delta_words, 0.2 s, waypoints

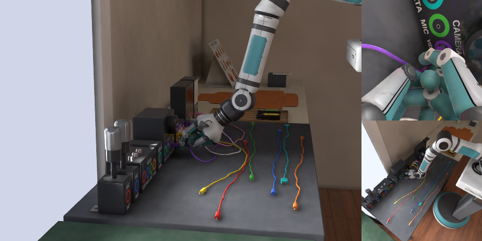R 13 487 1804, -74 66 14, -2 -24 97, 22, tips 0 24 114, 9 -6 144, 4 9 145, 19 -14 93, 24 8 72. Base. Camera 519, 0 21 98, 100 0 0

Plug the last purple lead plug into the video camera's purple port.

R left 7 up 1 away 1 tipaway 0 open 10t500509477i508502505m510505504r493497500l497499520 B500500500
